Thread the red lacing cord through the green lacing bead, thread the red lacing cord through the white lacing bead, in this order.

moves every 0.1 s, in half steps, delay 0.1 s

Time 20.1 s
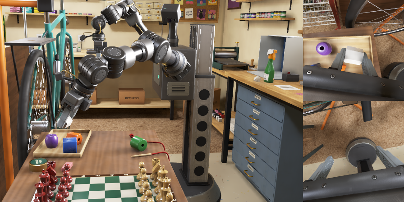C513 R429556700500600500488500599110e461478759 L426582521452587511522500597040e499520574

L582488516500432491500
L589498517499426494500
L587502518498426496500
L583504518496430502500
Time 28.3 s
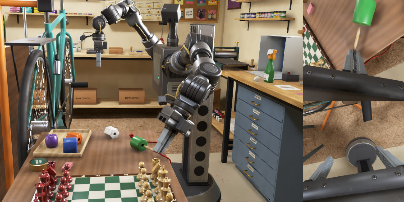C513 R429556700500600500488500599110e461478759 L503592485450583475564555553006e542520569

L493502510
L489500516499500503500
L485498520
L482498523
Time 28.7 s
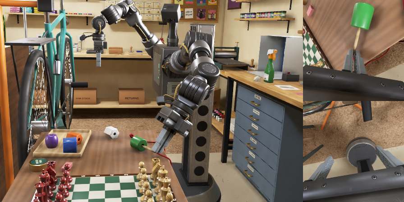C513 R429556700500600500488500599110e461478759 L502592487449582475563556553006e541518569

L479498527
L476498529
L475498531
L475498531
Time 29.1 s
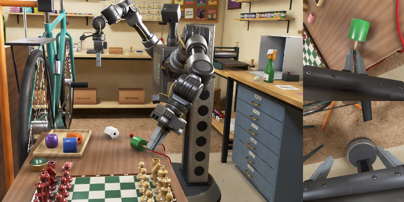C513 R429556700500600500488500599110e461478759 L497592492449582475563556553006e539512571

L481500526
L487500519
L492498510
L495500504502500499500
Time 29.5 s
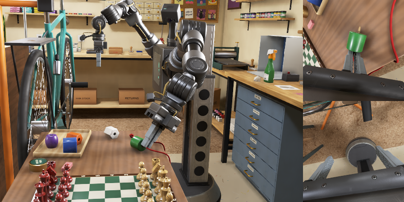C513 R429556700500600500488500599110e461478759 L494592497449582475563556553006e536507573

hold
hold
hold
L503498501500500500513
hold
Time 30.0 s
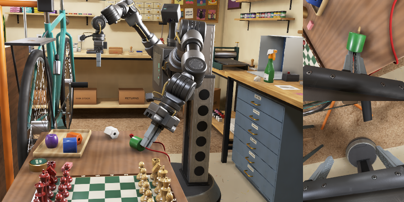C513 R429556700500600500488500599110e461478759 L493592497449582475564556554006e535507573

L500498500
hold
L503496501
L508490503
